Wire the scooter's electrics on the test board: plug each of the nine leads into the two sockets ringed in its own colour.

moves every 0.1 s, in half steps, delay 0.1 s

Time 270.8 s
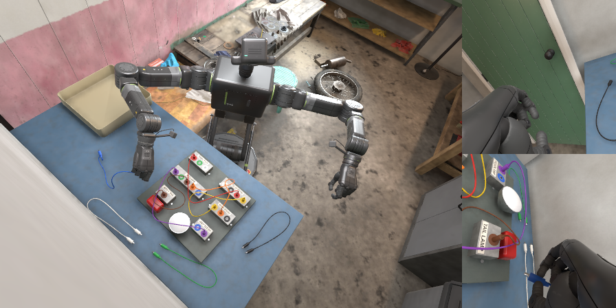C557 R445739367461590480528491404001t518535606i519556608m506545563r490543556l478542551e416703466 L634728350474590466515538591011t518471606i518435608m506456574r490460566l479461560e680719457

R608496478492496525500e555466420
R611496482492496525500
R612498485492496525500
R611500488492496525500
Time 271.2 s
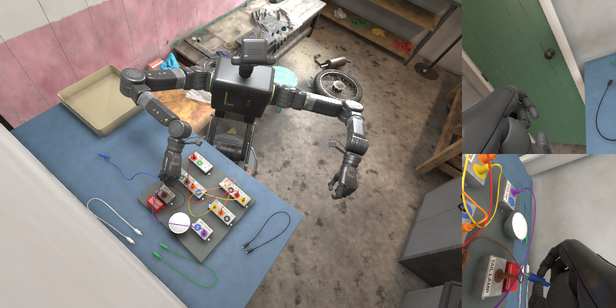C557 R468738361447580474533491406001t518535606i519556608m506545563r490543556l478542551e427696450 L634728350474590467515538591011t518471606i518435608m506456574r490460566l479461560e680719457

R607508491492494525500e587474426
R602520492492494525500
R569540495492496525500
R535556499493496521500
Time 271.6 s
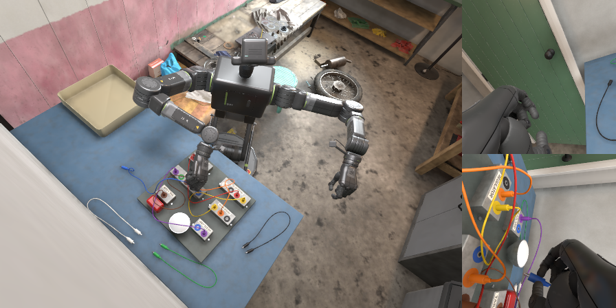C557 R491739358434567467538492408001t518535606i519556608m506545563r490543556l478542551e445692434 L634728351473590466515538591011t518471606i518435608m506456574r490460566l479461560e680719457

R511550501496496514500
R501536504
R499516504
hold
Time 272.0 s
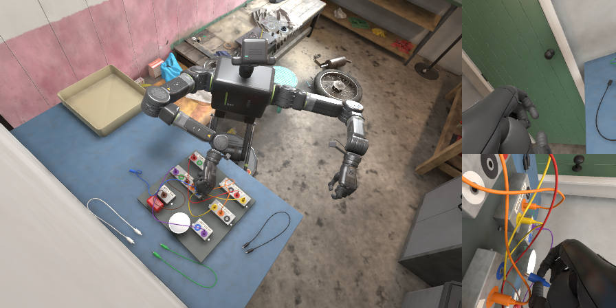C557 R495749358428559464540493409001t518535606i519556608m506545563r490543556l478542551e451696428 L634728350474590467515538591011t518471606i518435608m506456574r490460566l479461560e680719457

hold
hold
hold
hold
R497498503
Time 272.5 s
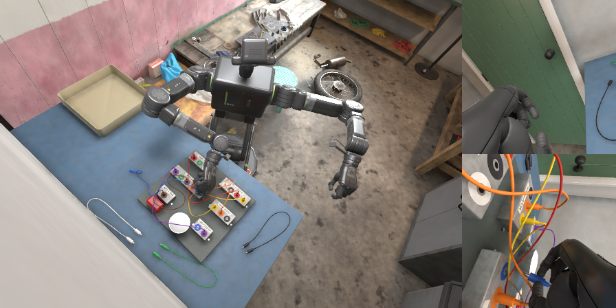C557 R495750358428559464540493409001t518535606i519556608m506545563r490543556l478542551e451697428 L634728351473590466515538591011t518471606i518435608m506456574r490460566l479461560e680719457

R493498504
hold
hold
hold
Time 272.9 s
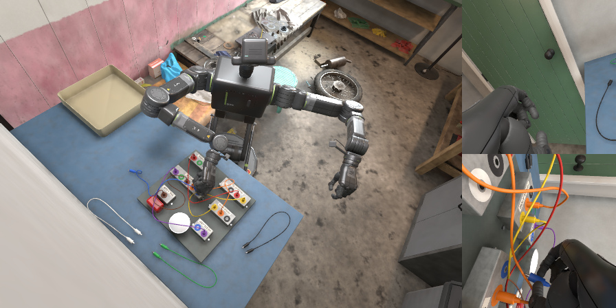C557 R495750358428559464540493409001t518535606i518556608m506545563r490543556l478542551e451697428 L634728351473590466515538591011t518471606i518435608m506456574r490460566l479461560e680719457

hold
R503508512
R506518521
R503524520e509506493
R501524512
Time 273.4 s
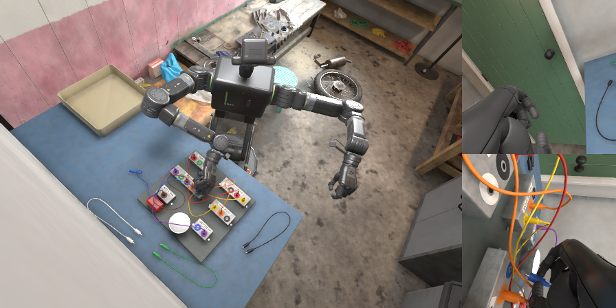C557 R495752360428559464540493409001t518535606i518556608m506545563r490543556l478542551e451697428 L634728351473590466515538591011t518471606i518435608m506456574r490460566l479461560e680719457

R500520506
R499514502
R498504494
R499500488
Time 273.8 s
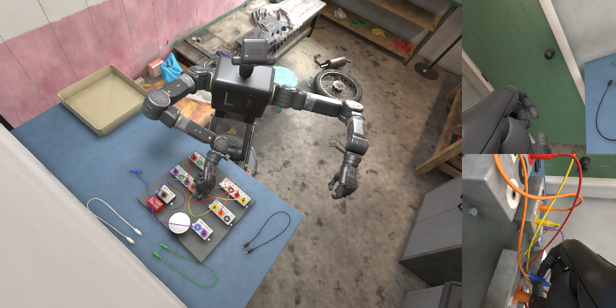C557 R496756361428559464540493409001t518535606i518556608m506545563r490543556l478542551e451699427 L634728351473590466515538591011t518471606i518435608m506456574r490460566l479461560e680719457

R502498485
R504498484500500500500
R503498482
R501498483
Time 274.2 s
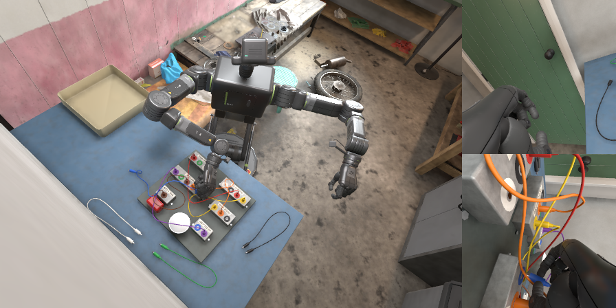C557 R496757358428559464540494409001t518535606i519556608m506545563r490543556l478542551e453700426 L634728351473590466515538591011t518471606i518435608m506456574r490460566l479461560e680719457

R500498484
R498498484
R496498485
R496498485
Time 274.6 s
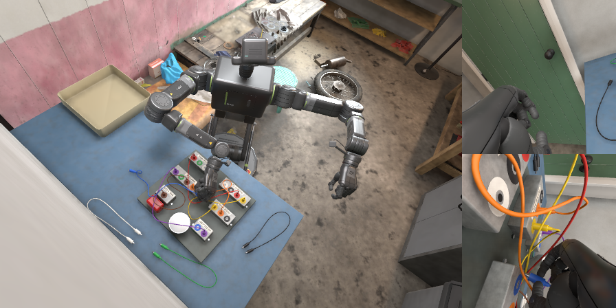C557 R497757354428559464540494409001t518535606i518556608m506545563r490543556l478542551e454701425 L634728351473590466515538591011t518471606i518435608m506456574r490460566l479461560e680719457

hold
R500496500
R500488508
R500480515e502480506
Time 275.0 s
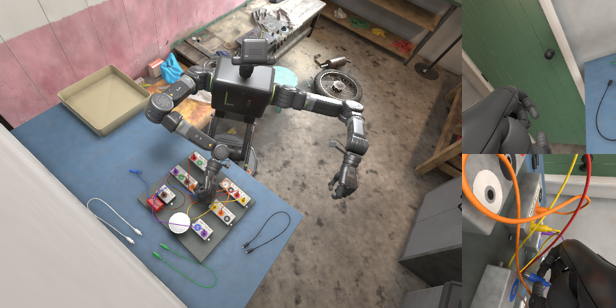C557 R496757352428559464540494409001t518535606i518556608m506545563r490543556l478542551e455701425 L634728350473590466515538591011t518471606i518435608m506456574r490460566l479461560e680719457

R499478525e496478509
R498480532
R494488531
R490488525
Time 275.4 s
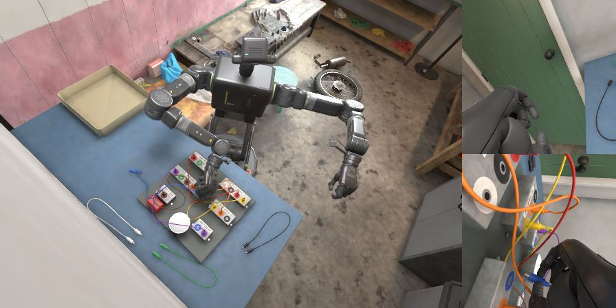C557 R497753356428559464541493409001t518535606i518556608m506545563r490543556l478542551e454698426 L634728351473590466515538591011t518471606i518435608m506456574r490460566l479461560e680718458

R494492516
hold
R499498502
hold
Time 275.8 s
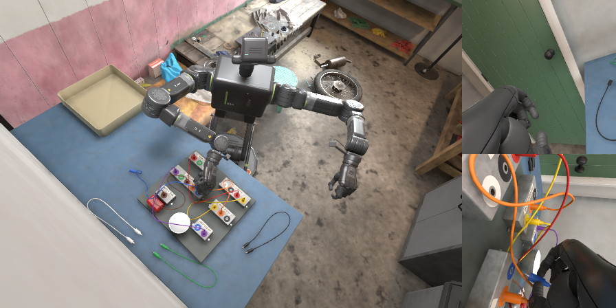C557 R496752359428559464540493409001t518535606i518556608m506545563r490543556l478542551e452697428 L634728351473590466515538591011t518471606i518435608m506456574r490460566l479461560e680718457

hold
R494504500
R491510498
R493516498
R496518501
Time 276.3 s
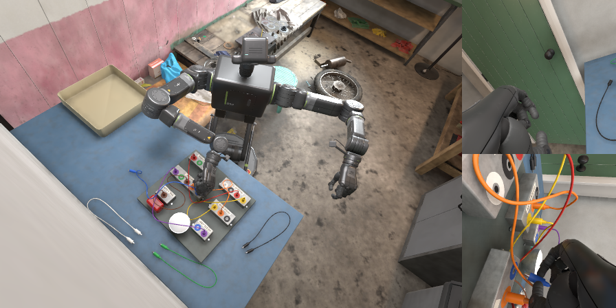C557 R495754359428559464540494409001t518535606i518556608m506545563r490543556l478542551e451698428 L634728351473590466515538591011t518471606i518435608m506456574r490460566l479461560e680718457

R499516502
R499512502
R499506502
R501504502
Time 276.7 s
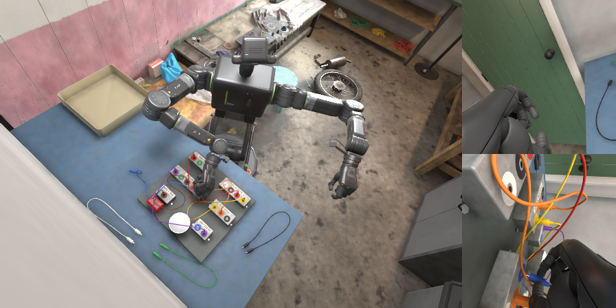C557 R495757359428559464540494409001t517535606i518556608m506545563r490543556l478542551e451700427 L634728351473590466515538591011t518471606i518435608m506456574r490460566l479461560e680718457

R503504503
R506502507
R511502509
R513500509
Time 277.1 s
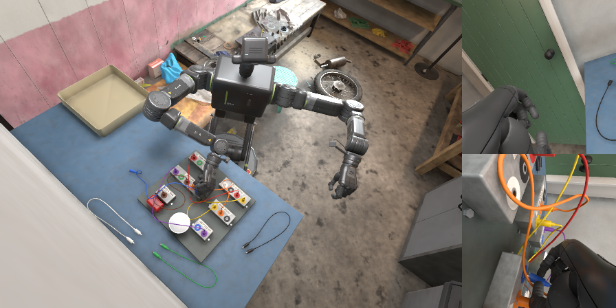C557 R496757359428559464540494409001t517535606i518556608m506545563r490543556l478542551e452700426 L634728351473590466515538591011t518471606i518435608m506456574r490460566l479461560e680718457

hold
R501500502
hold
hold
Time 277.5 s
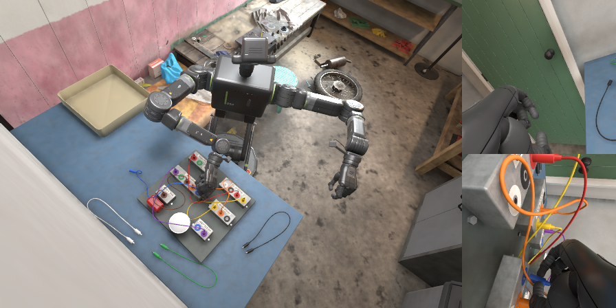C557 R497757360428559464540493409001t517535606i518556608m506545563r490543556l478542551e453700426 L634728351473590466515538591011t518471606i518435608m506456574r490460566l479461560e680718457

R499500502
hold
Rt502511494i502489493l501500501
R499502502t503519488i504481487m500500501r499500501l501499501
R499504502t505527481i507475479
R499508502
R499512502t505528480i507474478
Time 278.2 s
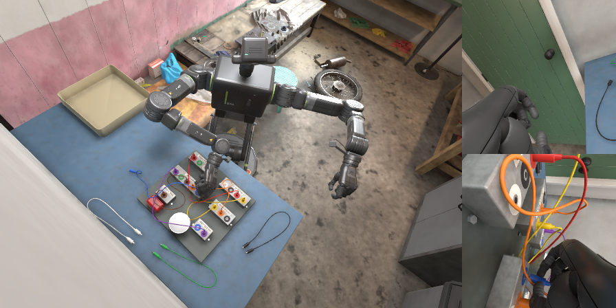C557 R497758360428559464540493409000t517535606i518556609m506545564r490543557l479541552e453701426 L634728351473590466515538591011t518471606i518435608m506456574r490460566l479461560e680718457

R499516502m500500499r500500499l500501499
R501520502
R501522504e509506493
R501524504
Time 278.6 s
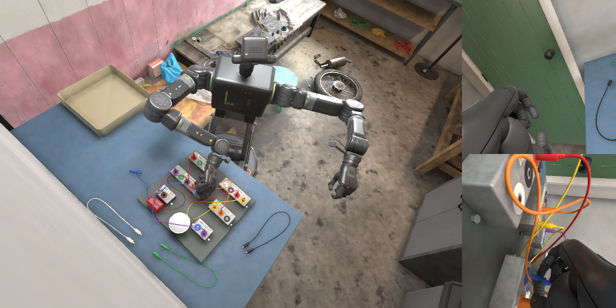C557 R497759360428559464540493409000t516536606i518557609m506545563r490543556l478542551e453702425 L634728351473590466515538591011t518471606i518435608m506456574r490460566l479461560e680718457

R501526502
R499528502
R499526502
hold
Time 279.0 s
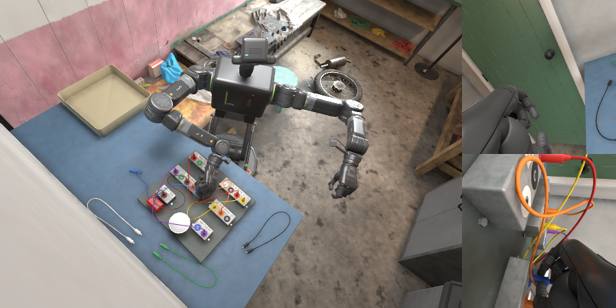C557 R497760360428558463540492409000t513537605i518557609m506545563r490543556l478542551e454702425 L634728351473590466515538591011t518471606i518435608m506456574r490460566l479461560e680719457

R497518503504500501500
R497510503
R499502502
R499496502
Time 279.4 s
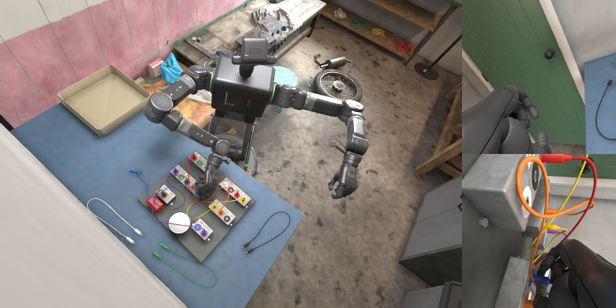C557 R497760360427558464540493409000t513537605i518557609m506545563r490543556l478542551e454702425 L634728351473590466515538591011t518471606i518435608m506456574r490460566l479461560e680719457

hold
R499496502
hold
Rt507524484i506475481m500501499r500501499
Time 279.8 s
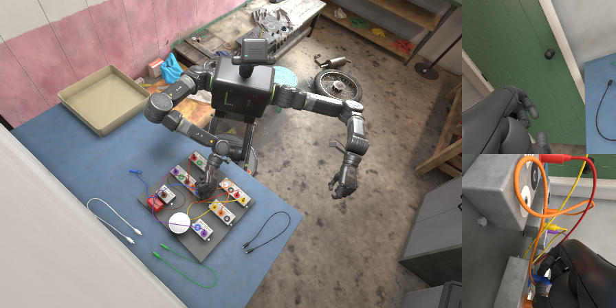C557 R497760360427558464540494409000t514537606i518557609m506545563r490543556l478542551e454702425 L634728350473590466515538591011t518471606i518435608m506456574r490460566l479461560e680719457

Rt507520487i505478485m500501498l500500499
Rt506516490i504482488m500501499
R497502503t506517490i504481488
R497508503m500500501
R497516503t505519489i504480487l501500501
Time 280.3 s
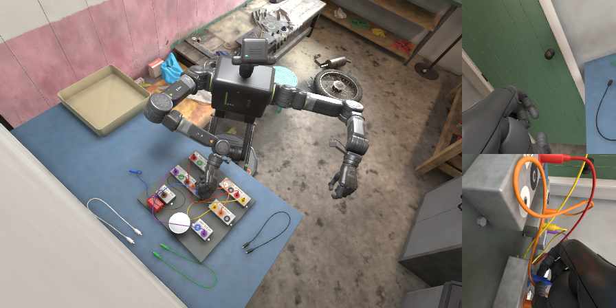C557 R497760360427558464540494409000t514536606i518557609m506546561r490543555l478542550e454701425 L634728351473590466515538591011t518471606i518435608m506456574r490460566l479461560e680719457

R497522503t506521487i505478484
R497528503t507524484i506476481r500500501
R496532501t508526483i506474479
R496530501t509528480i507472476
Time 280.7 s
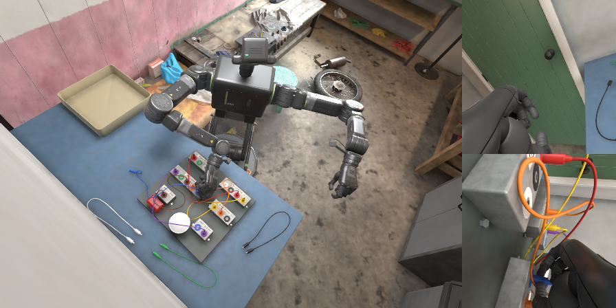C557 R498760360427558463540492409000t513536606i518557609m506546562r490544555l478542551e454703425 L634728351473590466515538591011t518471606i518435608m506456574r490460566l479461560e680719457

hold
R496524501t510527481
R496514501e504496499
R496506501
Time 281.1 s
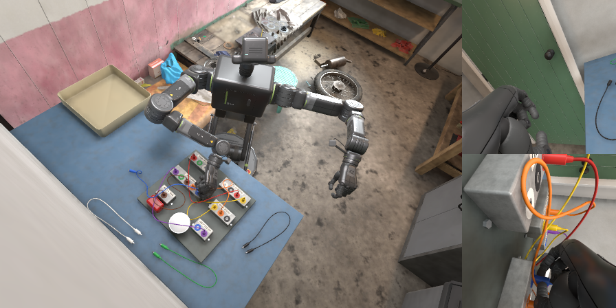C557 R498761360427558463540492409000t511537605i518557610m506546562r490543556l478542551e454703425 L634728351473590466515538591011t518471606i518435608m506456574r490460566l479461560e680719457

R496498499
R496496501
R496496501
hold
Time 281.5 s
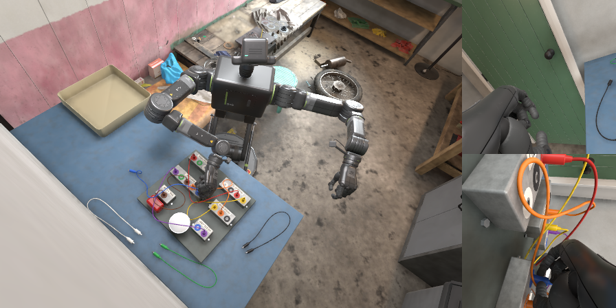C557 R498760360427559464540494409000t513537606i518557610m506546562r490543556l478542551e454702425 L634728351473590466515538591011t518471606i518435608m506456574r490460566l479461560e680719457

hold
Rt508525483i506474479m500499501r500499500 L479498500500498500500
Rt506513492i503486489m500499505r500499502l501498502 L455496496502496501500
Rt505498499i500502496m500499508r500499505l501497507 L425496492505492503500
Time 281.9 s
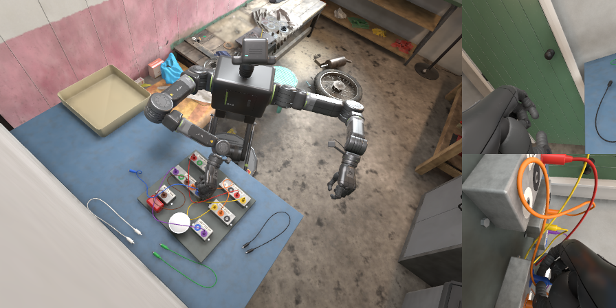C557 R498760360427558464540494409000t513537606i518557610m506545562r490543556l478542551e454701425 L633728350474590466514538591011t518471606i518435608m506456574r490460566l479461560e679718457

R499496502t504492502i499508498m500499510r500498506l501498508 L405496487508488506500
R508482506499500496500t504491502i499509498m500498505l500499506 L392494484510484506500
R520462513500502492500t502491502i498508501m500499504r500500502 L394494486510484506500
R525430516497504480500i499503501m500500502r500500502l500500501 L392494486508484508500e456452431
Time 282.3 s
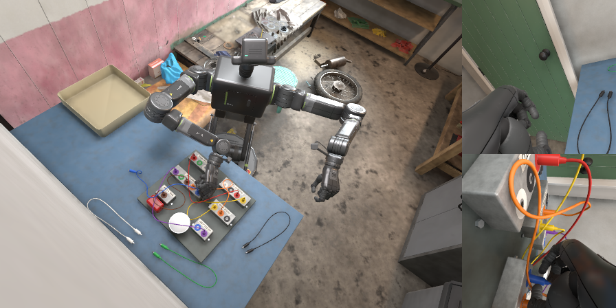C557 R498758360428560464540493409010t518529607i518565607m506543572r490541562l479539559e454701425 L612727347473591470504532595011t518471606i518435608m506456574r490460566l479461560e675712446

R519404516496506470500t500500499i500500501r500500502 L395494488508482508500e449454429
R490402515494508464500r500500502 L395492488508482506500e440456427
R457412518496508462500t499502499r500500502 L390496487510484507500e427458423
R422444524496508464500 L392496484510484507500e422458430
